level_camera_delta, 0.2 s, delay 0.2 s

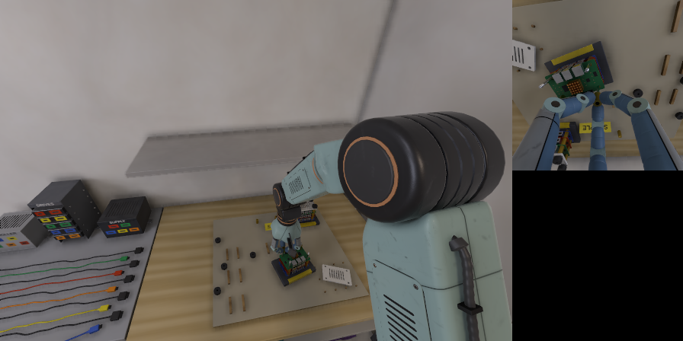R 95 608 419, 2 100 4, -90 0 43, 8, tips 0 -12 146, 11 5 146, -10 6 146. Base. Camera 734, 0 56 83, 100 0 0

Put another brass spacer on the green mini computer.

R500515500500500500492t500504498i494496497m505496497 B500500500
